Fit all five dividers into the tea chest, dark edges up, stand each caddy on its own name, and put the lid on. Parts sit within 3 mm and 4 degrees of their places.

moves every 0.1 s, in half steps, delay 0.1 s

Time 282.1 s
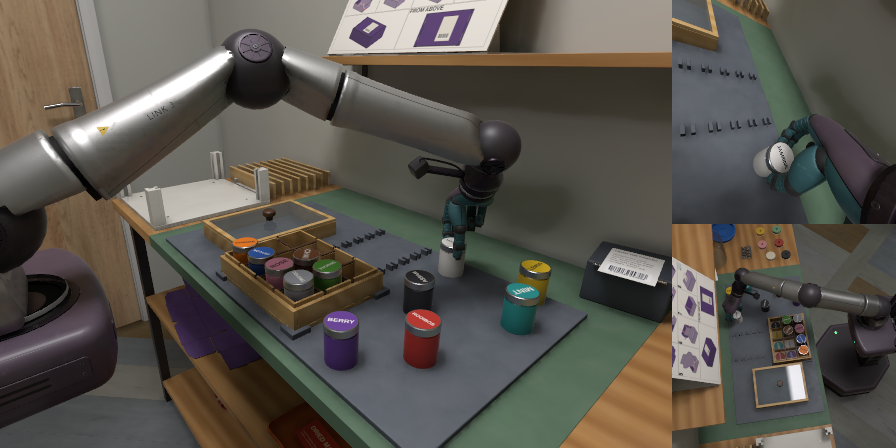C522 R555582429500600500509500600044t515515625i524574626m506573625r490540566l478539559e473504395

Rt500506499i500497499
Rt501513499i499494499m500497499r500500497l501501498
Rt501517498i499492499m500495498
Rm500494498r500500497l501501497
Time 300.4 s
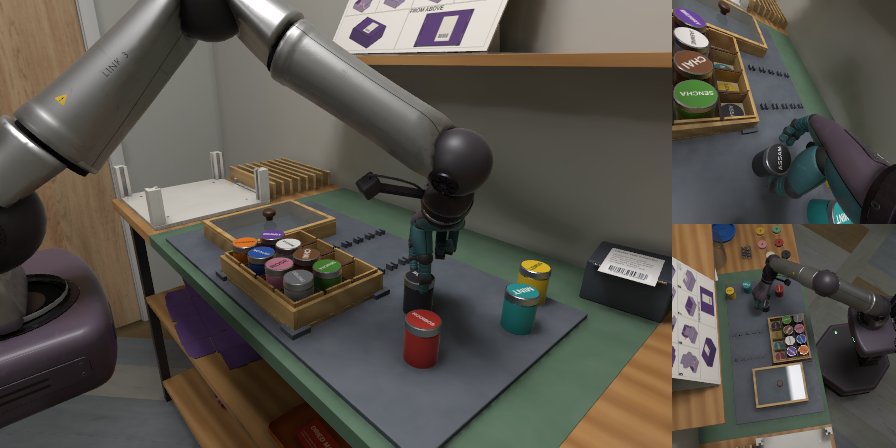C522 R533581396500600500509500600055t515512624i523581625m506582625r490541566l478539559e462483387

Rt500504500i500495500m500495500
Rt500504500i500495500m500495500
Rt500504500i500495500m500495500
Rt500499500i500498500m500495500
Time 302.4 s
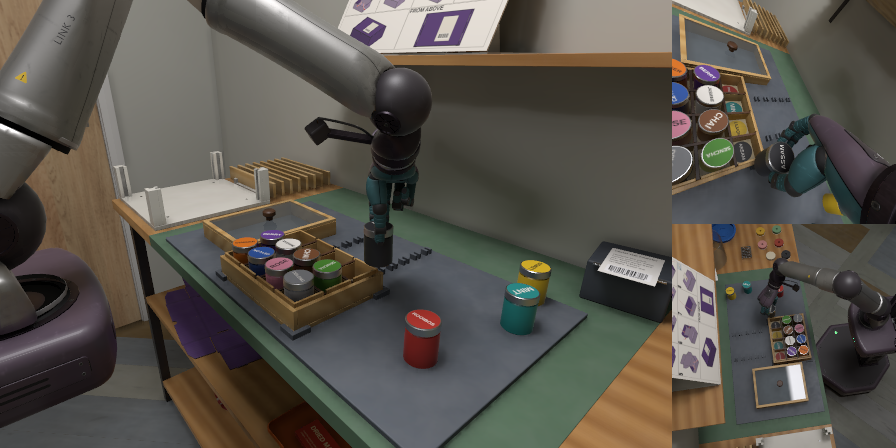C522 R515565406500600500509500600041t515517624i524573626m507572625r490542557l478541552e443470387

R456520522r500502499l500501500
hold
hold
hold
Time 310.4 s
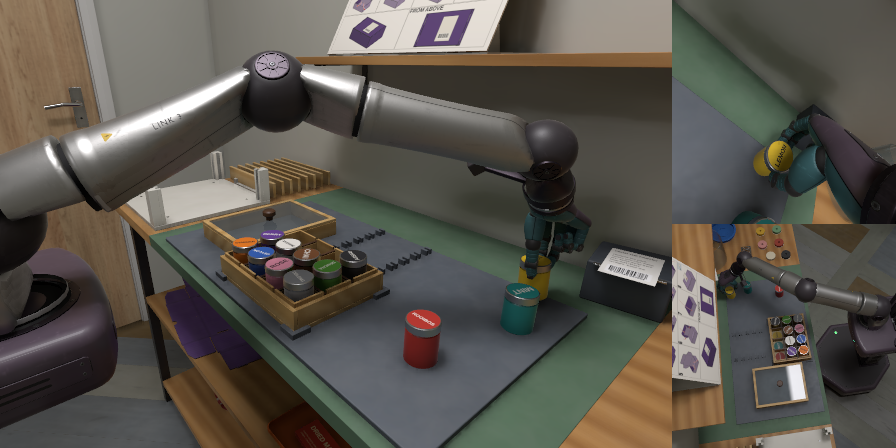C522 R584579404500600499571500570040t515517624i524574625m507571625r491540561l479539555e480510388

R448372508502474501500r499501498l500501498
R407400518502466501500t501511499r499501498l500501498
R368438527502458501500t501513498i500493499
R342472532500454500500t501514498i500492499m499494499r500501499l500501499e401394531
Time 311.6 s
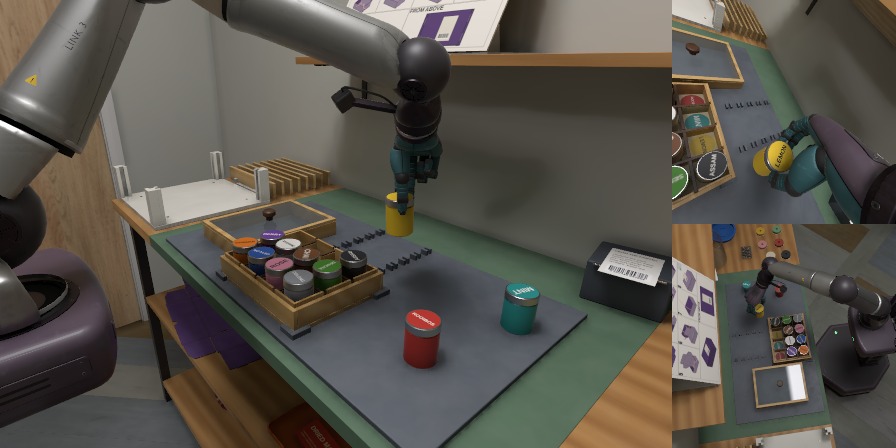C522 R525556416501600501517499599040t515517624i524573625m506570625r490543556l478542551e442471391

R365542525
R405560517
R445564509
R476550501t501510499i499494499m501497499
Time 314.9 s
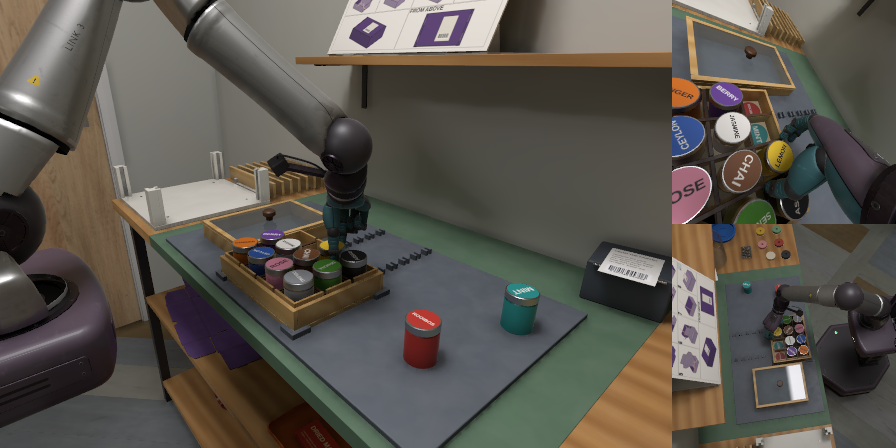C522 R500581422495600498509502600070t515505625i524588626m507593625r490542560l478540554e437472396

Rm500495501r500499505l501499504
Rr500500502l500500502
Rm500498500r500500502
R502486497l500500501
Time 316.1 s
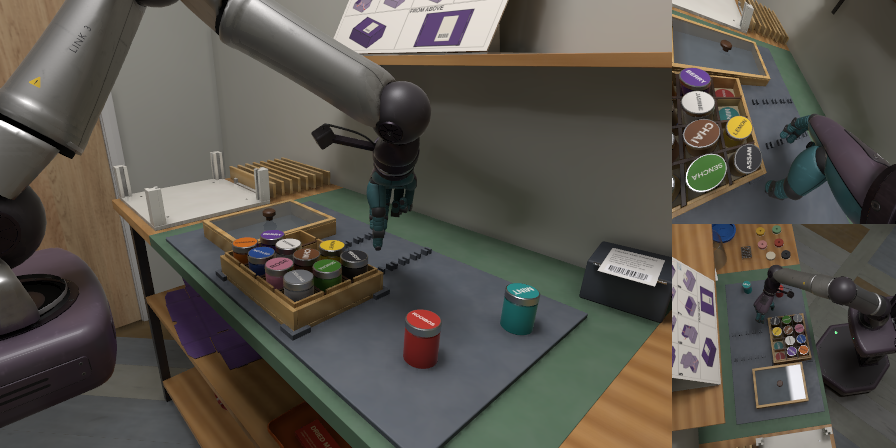C522 R521569411496600499511502599069t515505624i524588625m506588625r490541566l479539560e445473393

R652500413500508496500
R654500414500508496500
R653502416502506497500
R646506419502506497500
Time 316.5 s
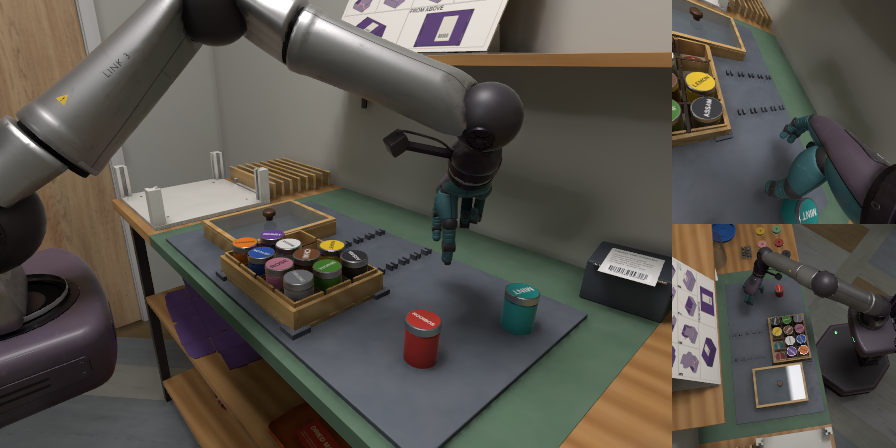C522 R546569398498600499515502599069t515505624i524588625m506588625r490541566l479539560e463485388

R635516426502504497500
R608526440
R573534458
R540532477
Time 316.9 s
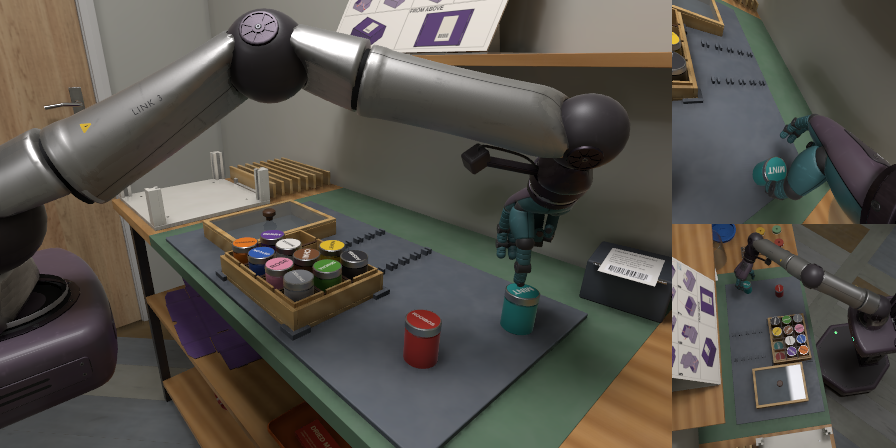C522 R567572386499600499517501599069t515505624i524588625m506588625r490541566l479539560e480500377

hold
hold
hold
hold
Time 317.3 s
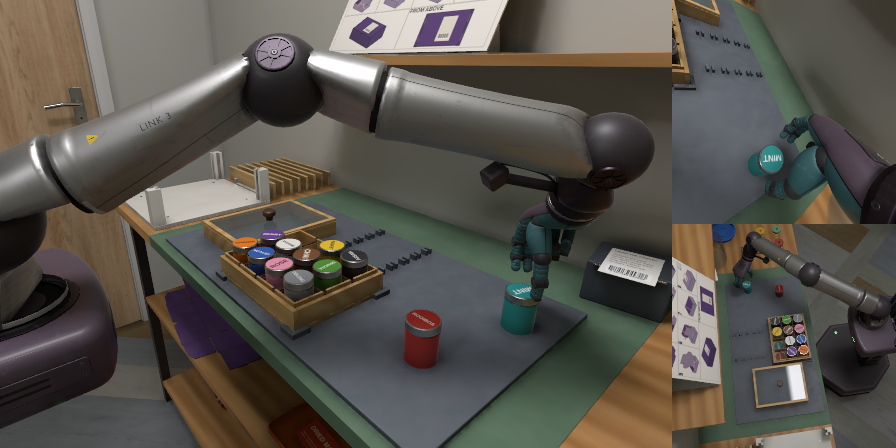C522 R570575384499600500517500599069t515505624i524588625m506588625r490541566l479539560e485507373

hold
R497516501501500498500t500505500i500495500m500495500
R496532500
R496544500i500495500m500495500
R497540501t500504500i500495500m500495500
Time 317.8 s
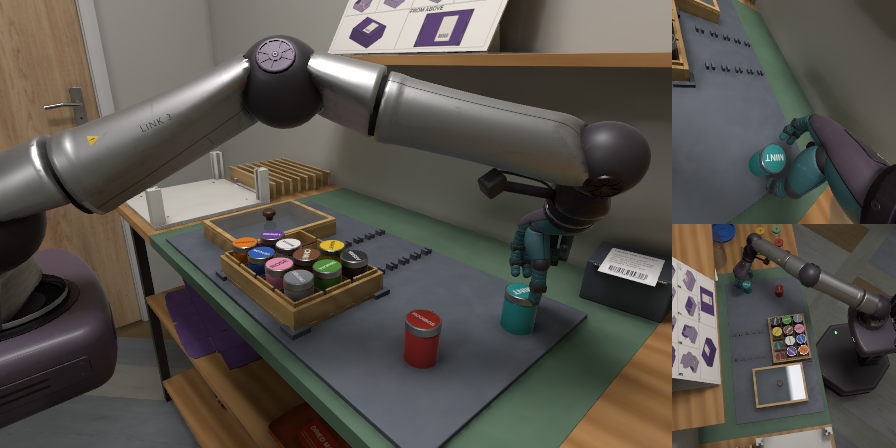C522 R570578384500600500517500599061t515509624i524584625m506584625r490541566l479539560e485507373

R497528501499502497500t500504500i500495500m500495500
R497514501t500504500i500495500m500495500
Rt500504500i500495500m500495500
R498498499500500500500t500504500i500495500m500495500
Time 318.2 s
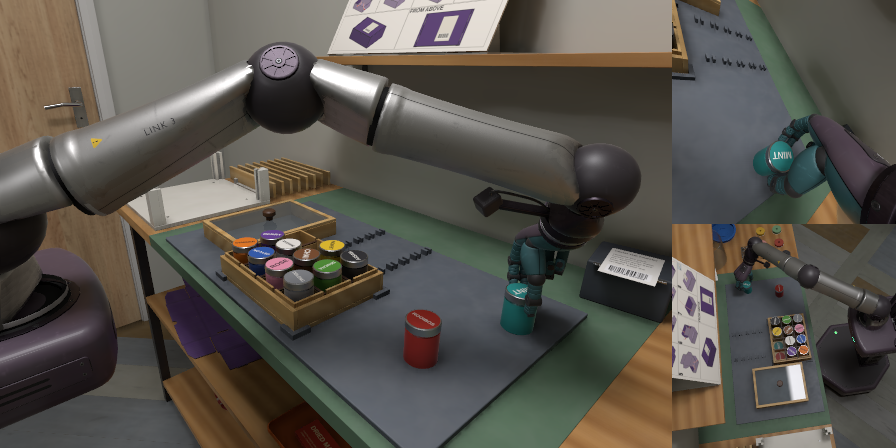C522 R570583385501600500518500598050t515513624i524578625m506578625r490541566l479539560e485509374

R498498499t500504500i500495500m500495500
Rt500504500i500495500m500495500
Rt500499500i499500500m500495500
Rt500501500i500499500m500499500
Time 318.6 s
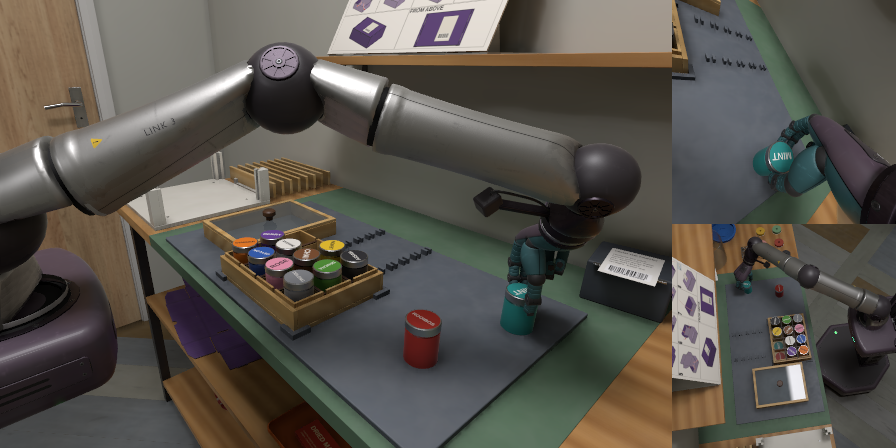C522 R570583385500600500518500598043t515515625i524574626m506573625r490541566l479539560e485509374

Rt501507499i499496499m500499499r500500499l500500499
Rt501514498i500493499m500497499r500500497l500500497
Rt501516497i499492498m500494498l501500497
Rt501515498r500500497
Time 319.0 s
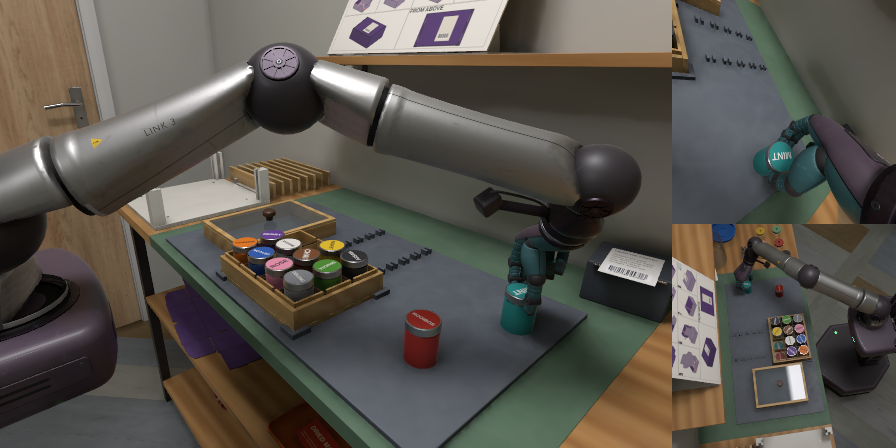C522 R570583385500600500518500598041t515517624i524574626m506572625r490541564l478539558e485509374

R498486499t501515498i499490498m500493498r500500497l501501498
R498466499l501500498
R498434499r500500497l500500498
R498400499r500500497l500500498
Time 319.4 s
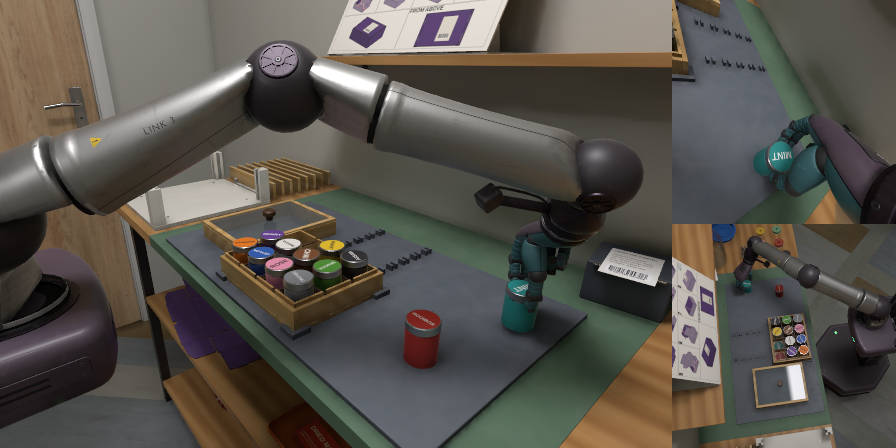C522 R570580384500600500518500598040t515517624i524573625m507571625r490540561l479540555e485508374

R486376508500498500500
R464370520i499491499r500501497l500501498
R431392540500496500500
R395432560500496500500
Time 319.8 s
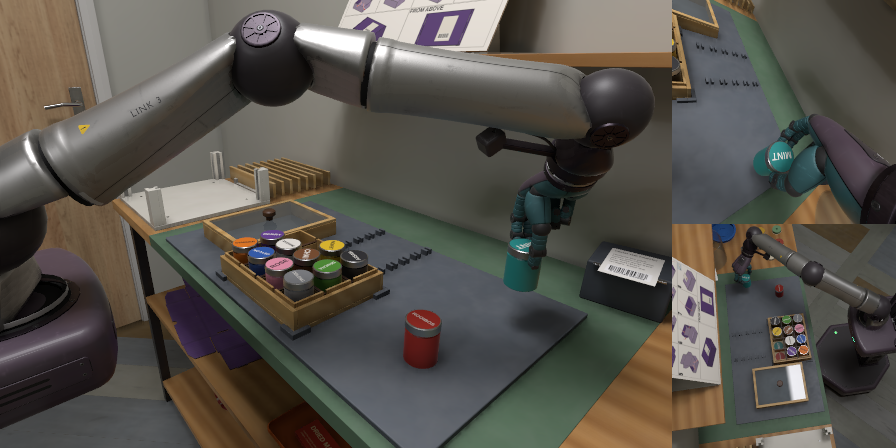C522 R568562386500600500517500599040t514517624i524573626m507571625r490541558l479540553e482501374

R371468576500494500500t502516497r499501499l500501499e393398568
R357488583500494500500
R351496585499494502500
R349498585499494502500i498491498r500501499
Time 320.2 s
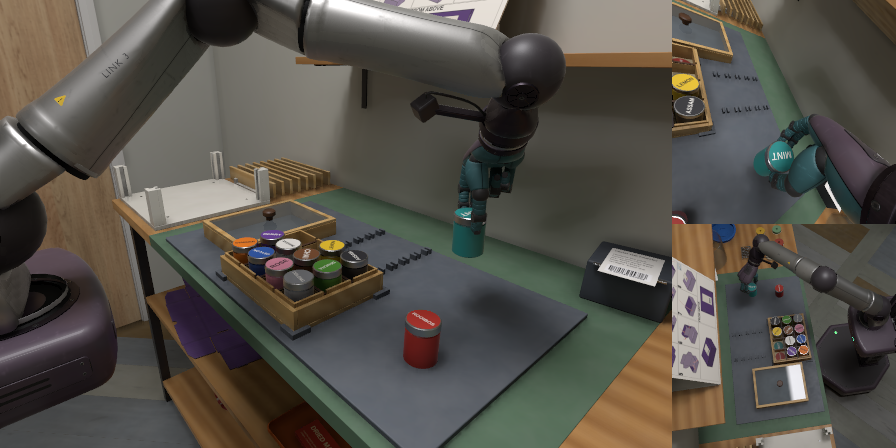C522 R548556398501600500514500599040t515517624i524573626m507571625r490542557l478541551e466485384

R350498586499494502500
R351498585499494502500
R351498585500494500500
R353500583500494500500
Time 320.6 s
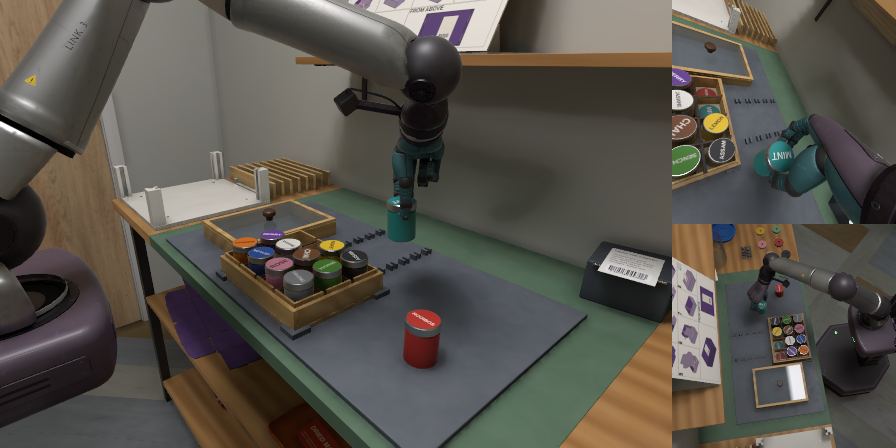C522 R525556412501600500511500599040t515517624i524573626m506571625r490543556l478541551e446472390

R353498583
R353500583
R367514575501498503500
R392540560
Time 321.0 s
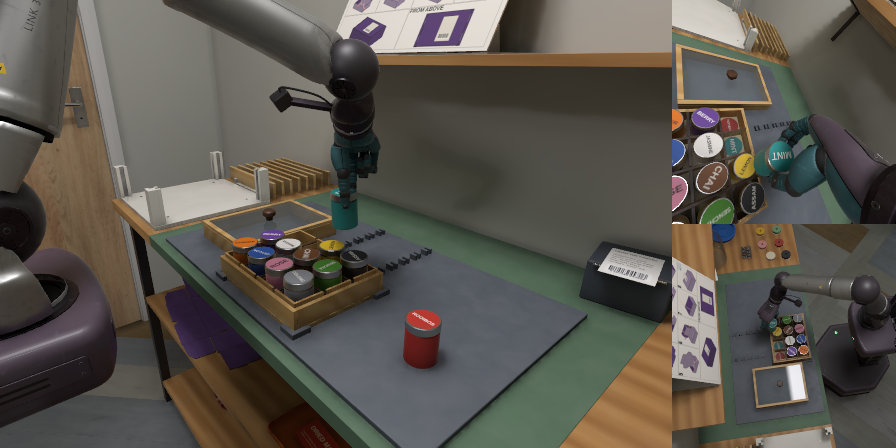C522 R501556425501600500509500600040t515517624i524573626m506571625r490543556l478541551e427464388

R428560540
R461564521
R484548507500500500500
R494528499
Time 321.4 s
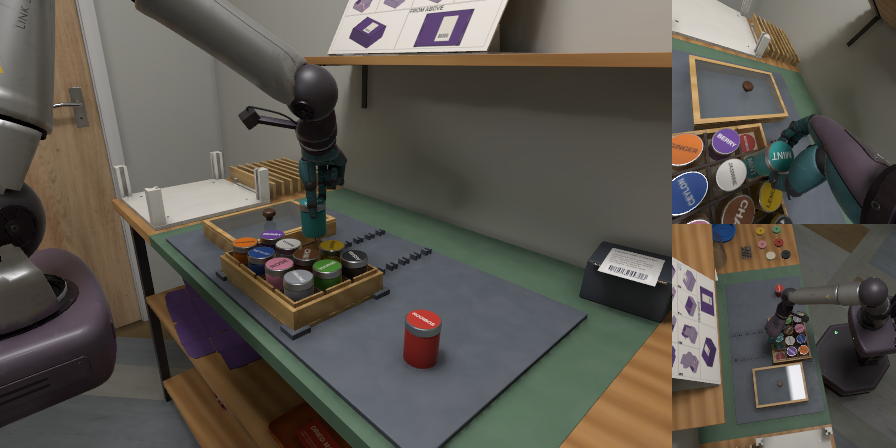C522 R490565432500600500509500600040t515517624i524573626m506571625r490543556l478541551e421462388

hold
hold
hold
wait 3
R501498498
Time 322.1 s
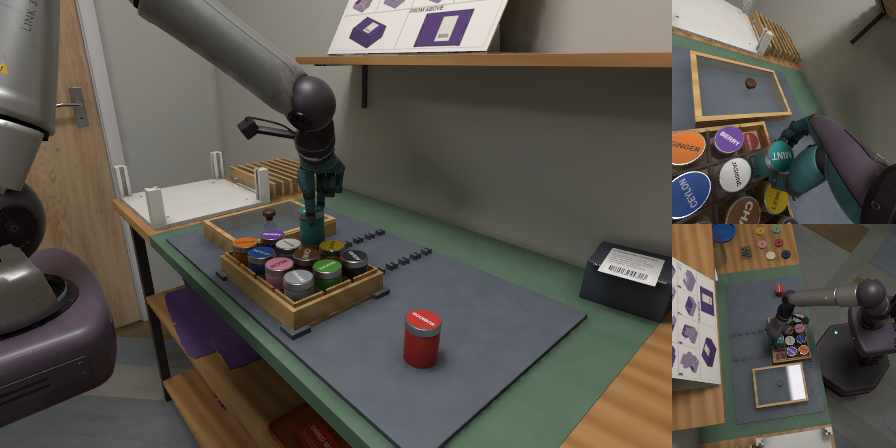C522 R489568432500600500509500600040t515517624i524573626m506571625r490543556l478541551e422463389

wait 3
R502508497498500503500
R504520498497500505500
R504538498497500505500
R503550499
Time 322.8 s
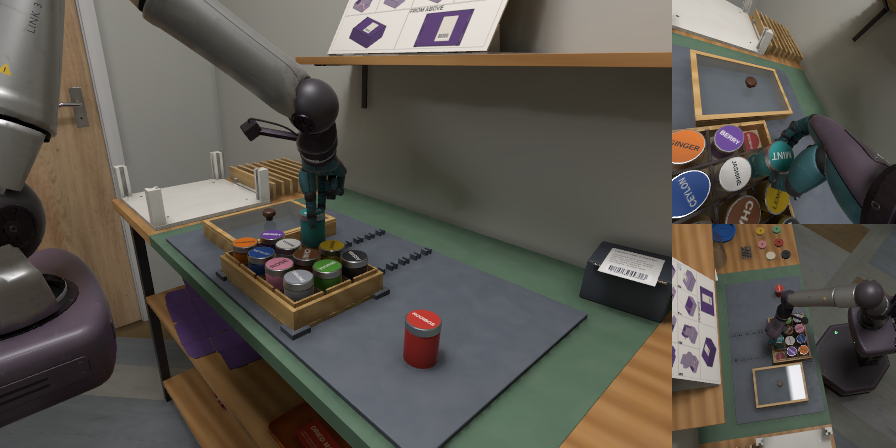C522 R490569432498600499509501600040t515517624i524573626m506571625r490543556l478541551e423464390

R501554498
R501552498
R499542497
R499532497
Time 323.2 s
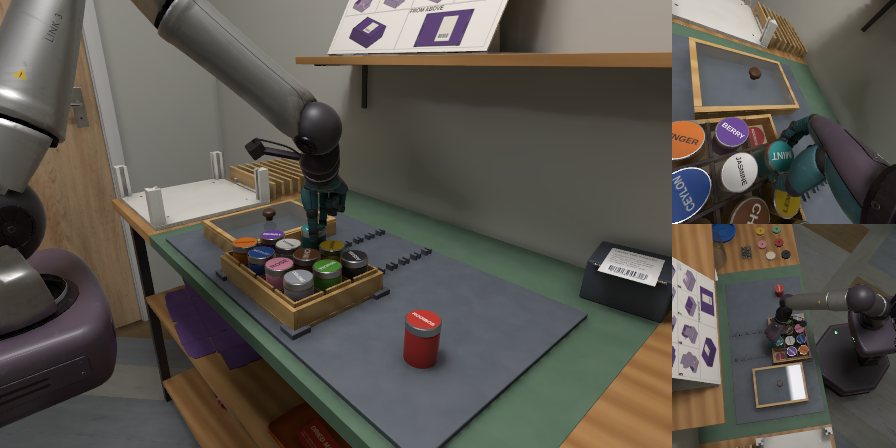C522 R490578433497600498509502600040t515517624i524573626m506571625r490543556l478541551e427467395

Rt503515498m500494499
hold
hold
R499500497
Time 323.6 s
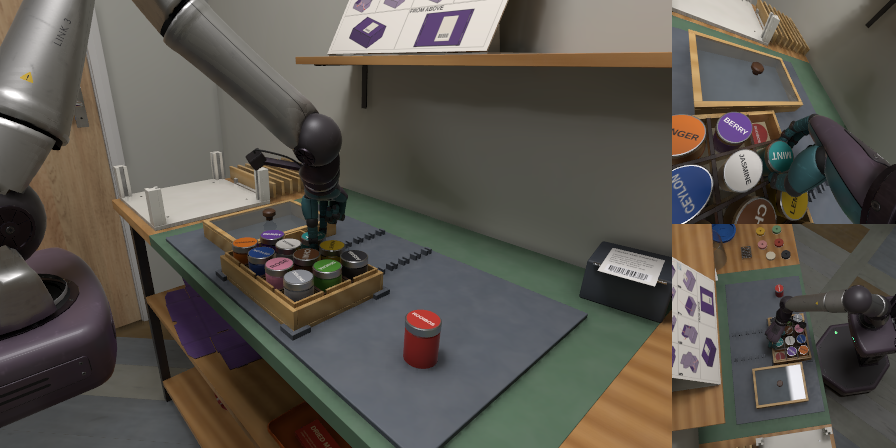C522 R490581432498600498509502600040t516517624i524573626m506571625r490543556l478541551e429469396

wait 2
Rt500508499i500495499m500497499
Rt500499500i500499500m500499500
Rt500498500i500502500m500502500
Rt500496500i500504500m500504500
Rt500491500i500512500m500514500r500499502l500499502
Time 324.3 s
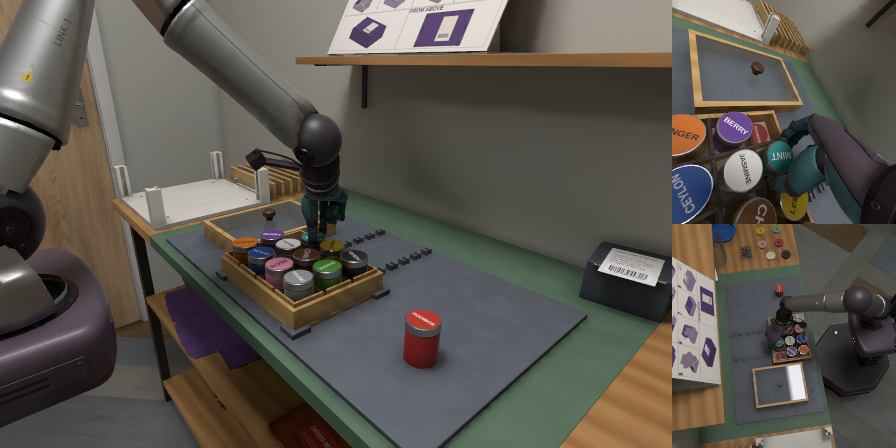C522 R490581432498600498509502600044t516514624i524575626m506572625r490543556l478541551e429469396

Rt500488500i500514500m500517500r500497503l500499504
Rt500493500i500510500m500516500r500498506l500499503
Rt499498500r500499504l501499505
Rm500501500
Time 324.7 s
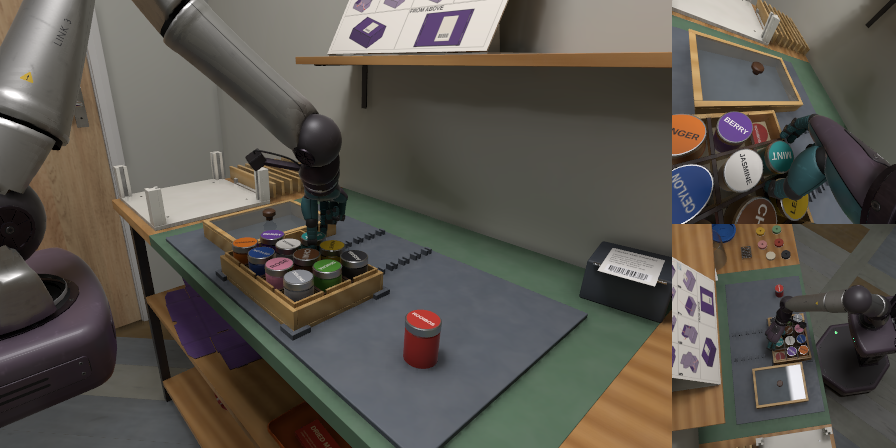C522 R490581432498600498509502600070t516504625i524588626m507590625r490540561l478540555e429469396

Rm500498500r500500502l501499504
Rr500500502l500500502
Rr500500502
R499486497m500499500r500500502l500500501
R499464497r500500502
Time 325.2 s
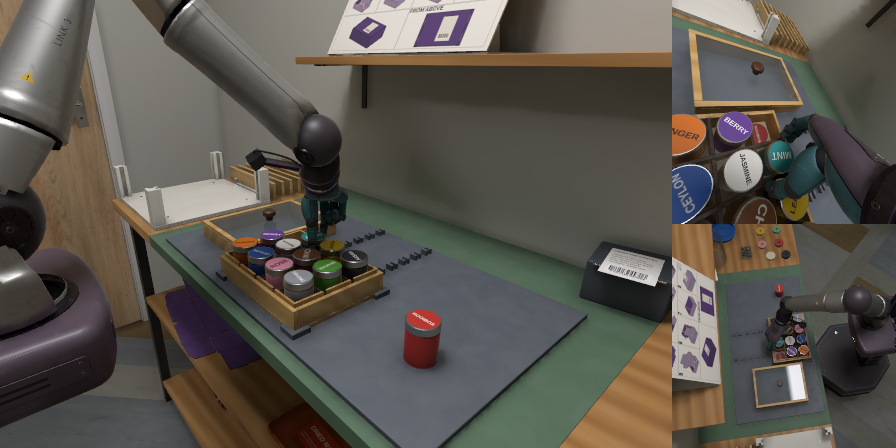C522 R490581432498600498509502600069t515505625i524589626m506589625r490540564l478539559e429469396

R509442482
R525426456
R548434419
R569456385
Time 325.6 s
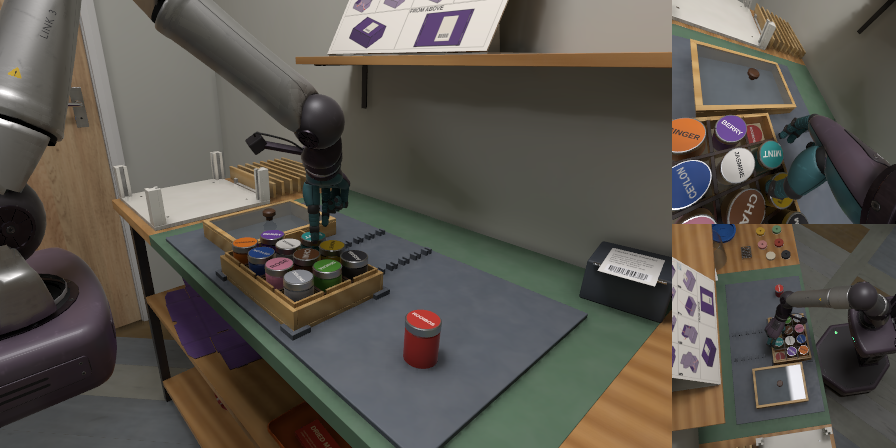C522 R492573429498600498509502600069t515505625i524589626m506588625r490540566l478539560e427466393

R583480361501500498500
R588494350
R588498345
R588498345501500498500
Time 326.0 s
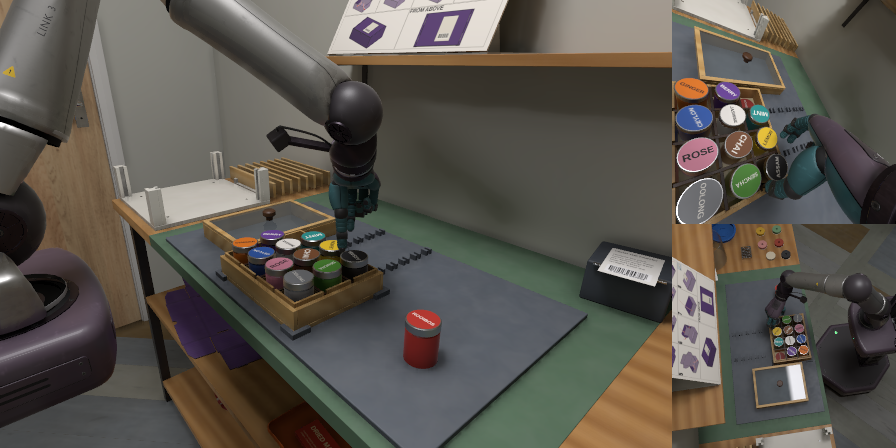C522 R505569408498600499509501600069t515505625i524589626m506588625r490540566l478539560e434466388

R589500344
R591500345501500498500
R587504351
R577512364
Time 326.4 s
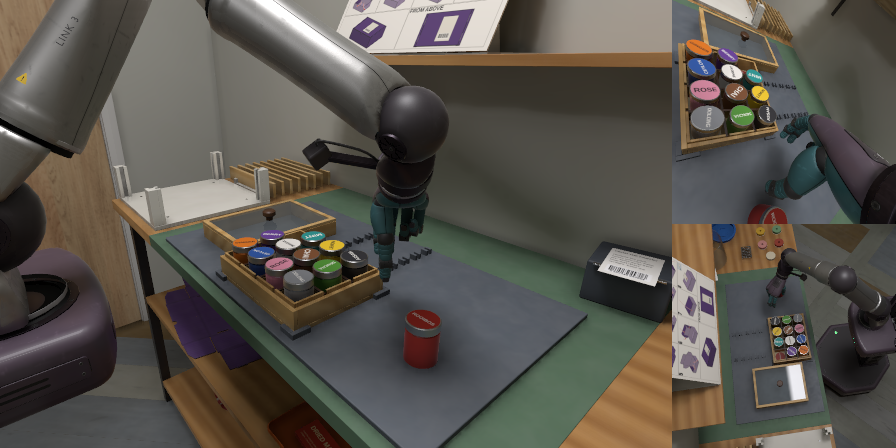C522 R520569384499600500509500600069t515505625i524589626m506588625r490540566l478539560e449471384

R559524393
R539536430
R520536463
R507524485501500498500
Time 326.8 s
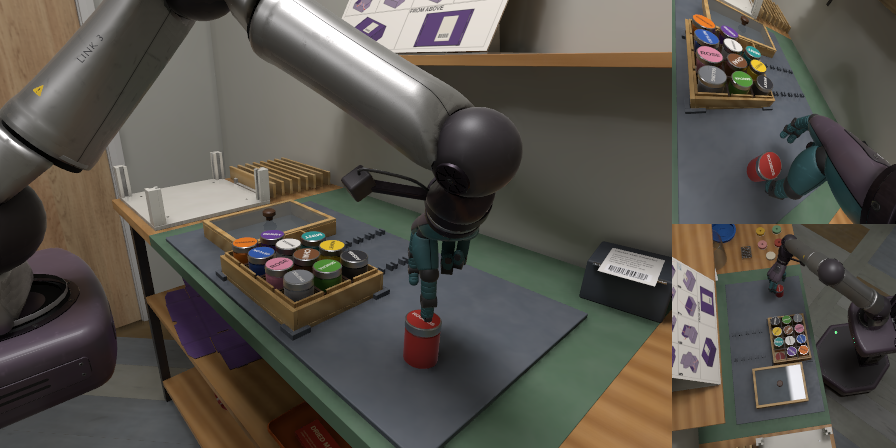C522 R529573367499600500509500600069t515505625i524589626m506588625r490540566l478539560e463478378

hold
R498502499
hold
hold
hold
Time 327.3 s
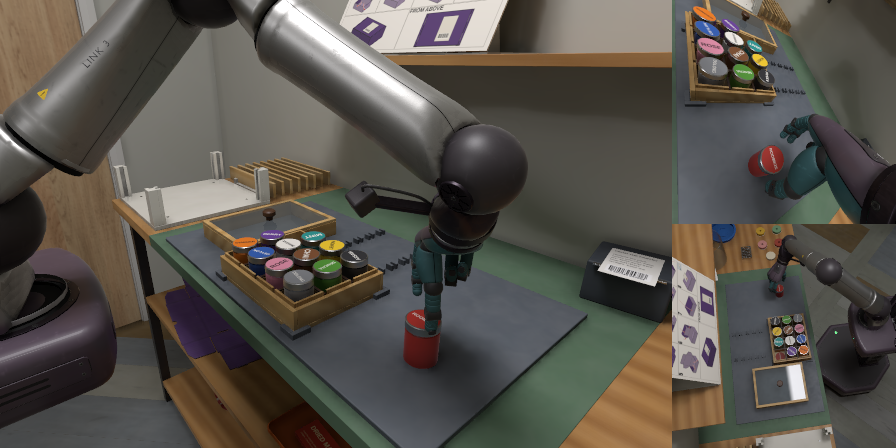C522 R530575366500600500509500600069t515505625i524589626m506588625r490540566l478539560e465480377

hold
hold
R497498501
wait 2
R497516501t500504500i500496500m500495500
R496532502
R496544502t500504500m500495500
R497542501t500504500i500496500m500495500
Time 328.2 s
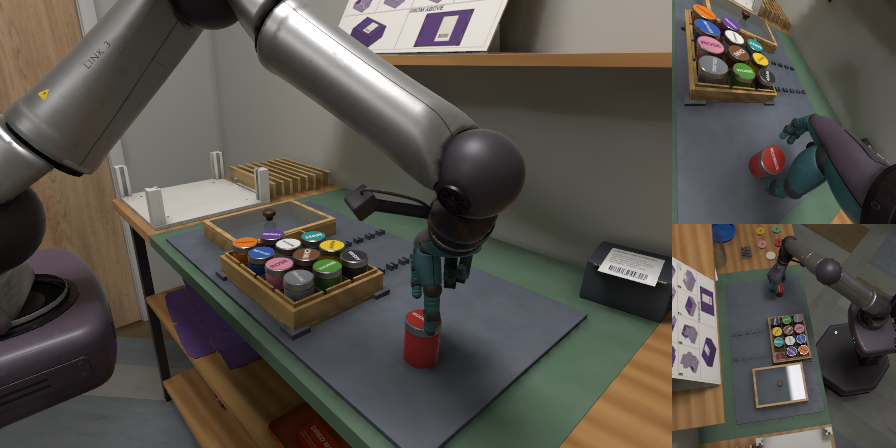C522 R530577367500600500509500600063t515508625i524586626m506585625r490540566l478539560e466481377

R498528499i500496500m500495500
Rt500504500i500496500m500495500
Rt500504500i500495500m500495500
Rt500504500i500495500m500495500
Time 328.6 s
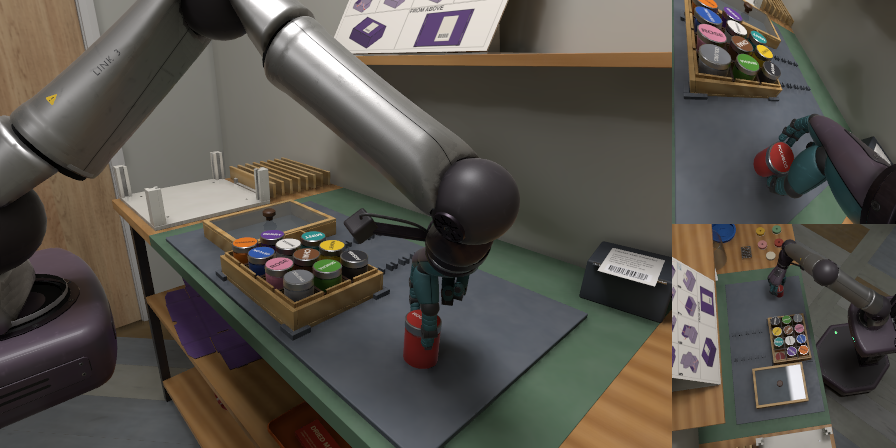C522 R529582367500600500509500600054t515512625i524581626m506579625r490540566l478539560e468483377

Rt500504500i500495500m500495500
Rt500504500i500494500m500495500
Rt500504500i500494500m500499500
Rt500499500i500497500
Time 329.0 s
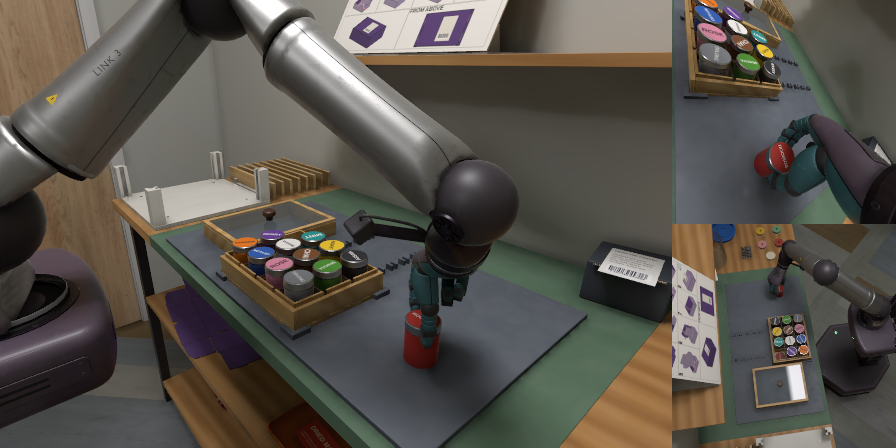C522 R529583367500600500509500600044t515515625i524575626m506574626r490540566l478539560e468484377

Rt500506499i499497499m500497499l501500499
Rt501512498i499495499m500494498r500500497l501500497
Rt501517497i499493498m500493498
Rr500500497l501500497
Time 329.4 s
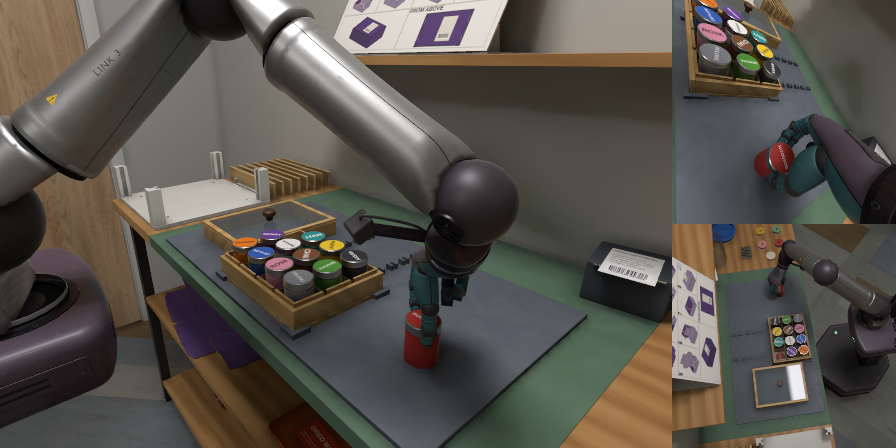C522 R529583367500600500509500600042t515516624i524573626m506573625r490540565l479539559e468484377

R498488499i499492498m500492498r500500497l501500497
R498468499i499492499
R498436499r500500497l500500498
R498404499r500501497l500500498
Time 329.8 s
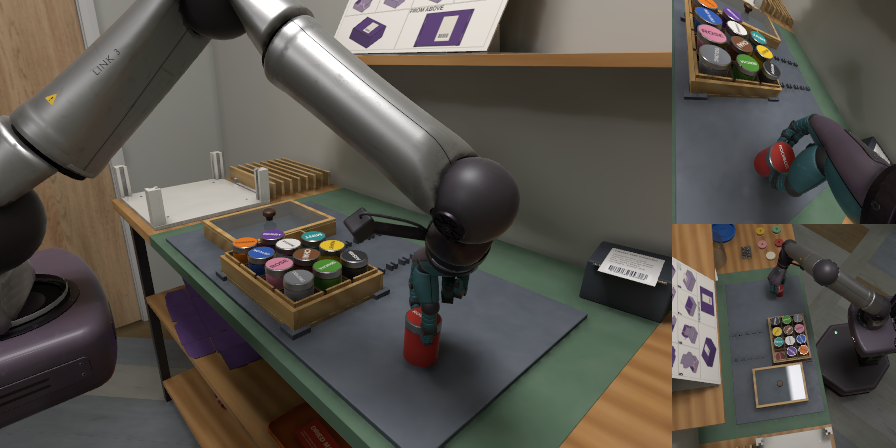C522 R529581367500600500509500600041t515517624i524573625m507572625r490540561l479539555e468483377

R491380511
R479372530r500501498l500501498
R458392561
R438430593
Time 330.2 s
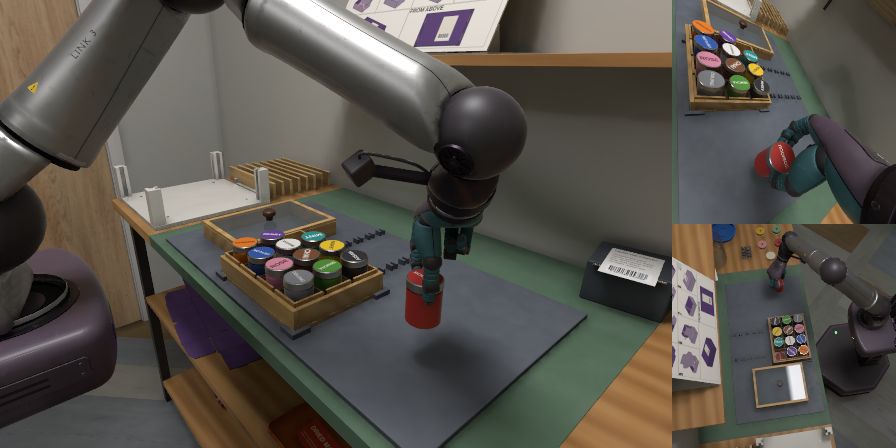C522 R529565368500600500509500600041t515517624i524573626m507572625r490540558l479540553e460475377

R419468619r499501499l500501499
R413490634
R408496638
R408498638500500500500r500502499l500501499
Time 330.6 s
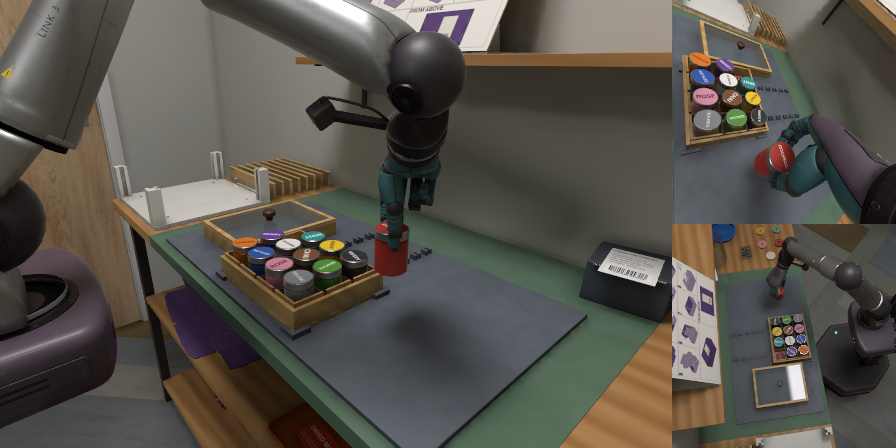C522 R518556385500600500509500600041t515517624i524573626m507572625r490541557l478541552e444467381

R408498638
R408498638
R409498636500500500500
R409498636
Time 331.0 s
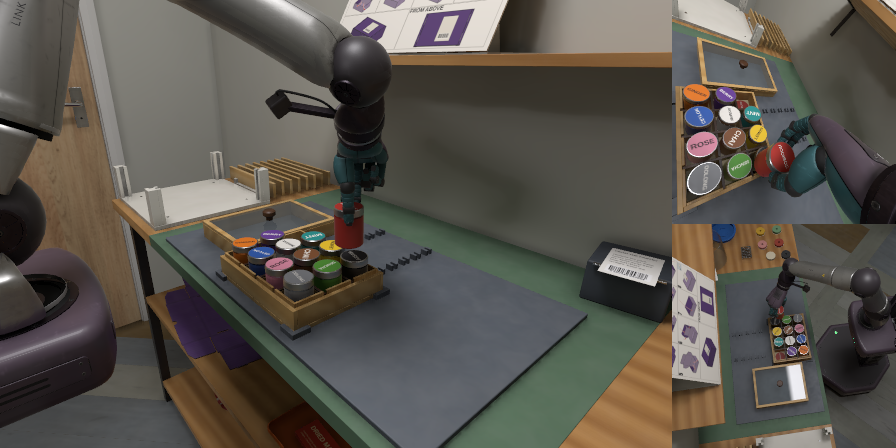C522 R504556407500600500509500600041t515517624i524573626m507572625r490543556l478542551e429461382

R409498636
R408500638
R417514623
R433542597
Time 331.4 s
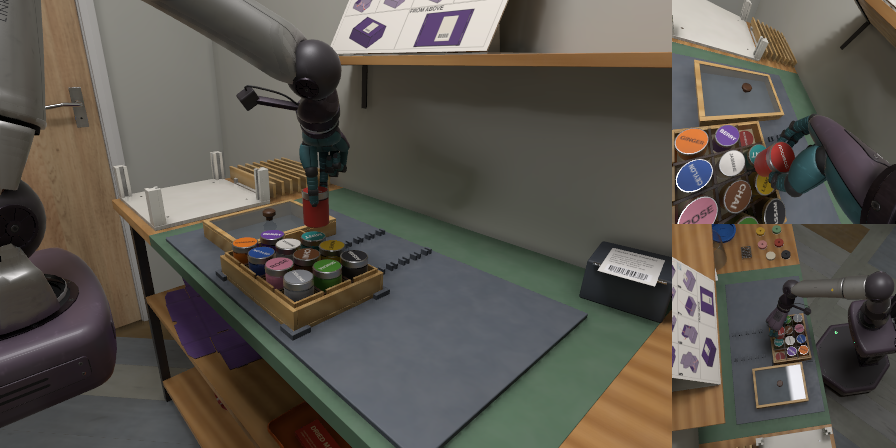C522 R489556430500600499509501600041t515517624i524573626m507572625r490543556l478542551e418459382

R456560564
R477562533
R491546511
R497526501
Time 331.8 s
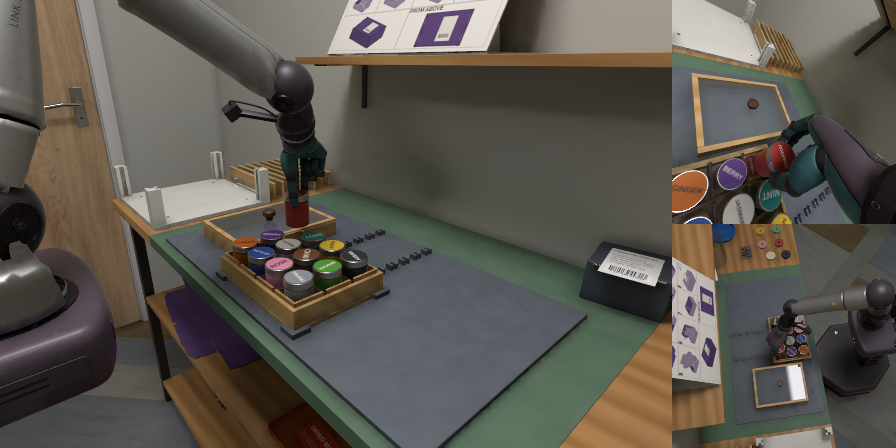C522 R480564443500600499509501600041t515517624i524573626m507572625r490543556l478542551e416461387

R499510497
hold
hold
hold
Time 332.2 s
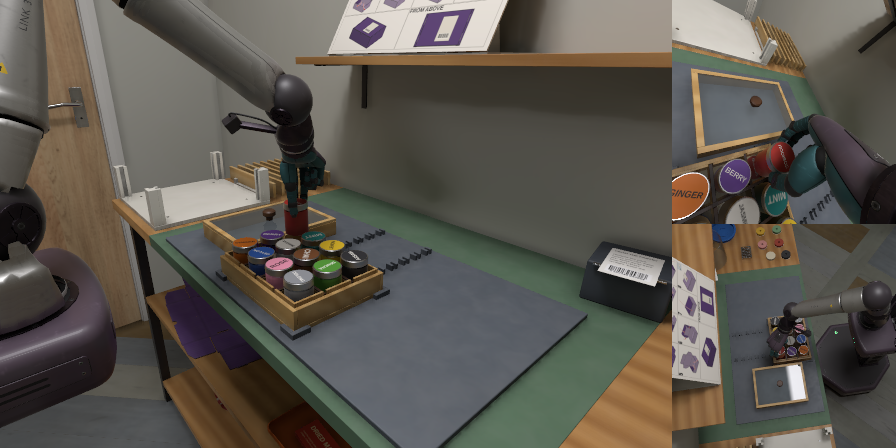C522 R480568444500600500509500600041t515517624i524573626m507572625r490543556l478542551e417462389

hold
hold
R500498496
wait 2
R499510497
R499522497499500502500
R499540497
R499550497
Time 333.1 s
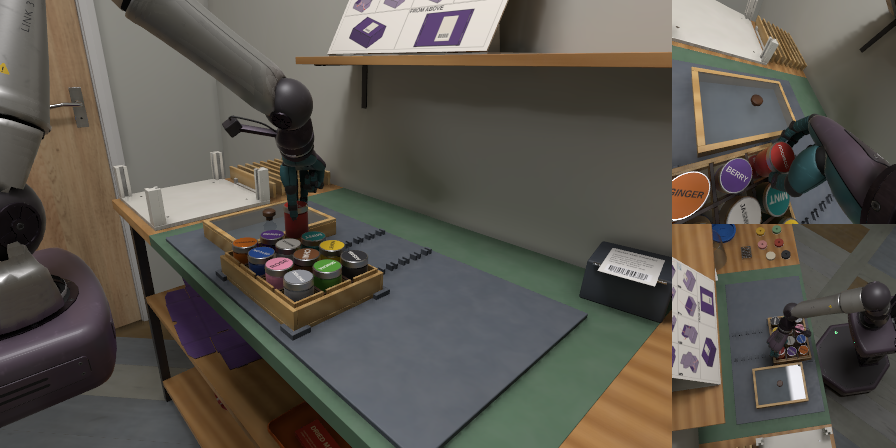C522 R480570443500600499509501600041t515517624i524573626m507572625r490543556l478542551e418463390

R499554497
R499550497
R499540497
R500530496
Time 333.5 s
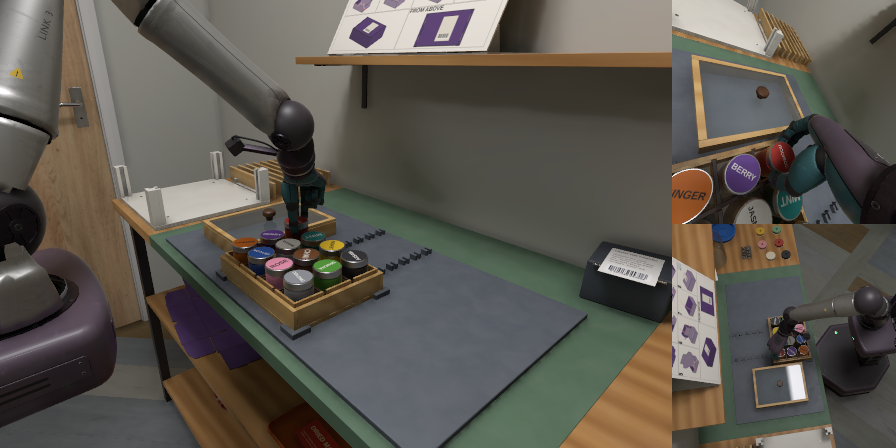C522 R480578443499600499509501600041t515517624i524573626m507572625r490543556l478542551e421466394

hold
R499508497
hold
hold
hold
